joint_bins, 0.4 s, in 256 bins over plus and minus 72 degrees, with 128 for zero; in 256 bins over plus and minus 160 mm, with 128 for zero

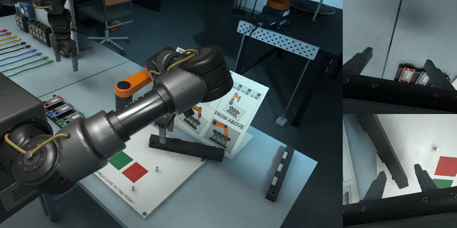R joints 119 28 -124 110 -67 16 62, 508 -249 86, 1 -7 -100, -97 -25 1, 60. L joints 114 42 -111 98 -84 17 144, 533 341 122, 0 0 -100, 0 -100 0, 110. Torso joints 680. Base. Camera -106 -649 758, 66 42 -62, 60 -79 10

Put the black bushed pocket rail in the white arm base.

126 134 122 106 130 136 85 139 128 128 128 128 128 128 128 255 128 128 128 128
